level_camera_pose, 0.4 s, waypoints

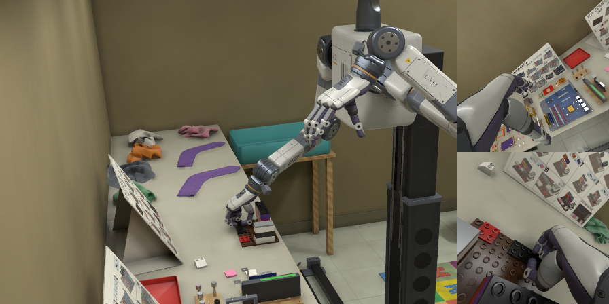R -26 940 1828, -1 100 -1, -99 -2 -13, 3, tips 19 34 103, 18 61 105, 6 44 74, -10 40 66, -22 39 60. L 206 411 1205, 0 100 0, 99 0 17, 96, tips 15 12 123, 21 -106 124, 4 -106 125, -13 -107 122, -28 -104 102. Base. Camera 948, -2 34 94, 100 7 0
R493735707499600499401498487003t500500500i500500500m500500500r500500500l500500500 L551603551500600500599500517096t500500500i500500500m500500500r500500500l500500500 B500500500

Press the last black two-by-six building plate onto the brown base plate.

R495741708500600500401500487001t500505501i501495500m500500497r500500498l501500498
